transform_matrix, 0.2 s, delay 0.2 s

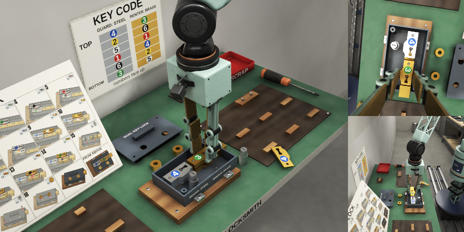R 812 119 75, -1 0 -100, 85 -52 0, 38. Base. Camera 619 887 750, 26 -77 -59, -96 -26 -8
matrix: 0.520 0.854 -0.007 0.812 0.854 -0.520 -0.003 0.119 -0.006 -0.005 -1.000 0.075; gripper: 0.038
base: 0.000 0.000 0.000

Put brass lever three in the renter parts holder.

matrix: 0.520 0.854 -0.001 0.812 0.854 -0.520 -0.002 0.119 -0.002 0.000 -1.000 0.071
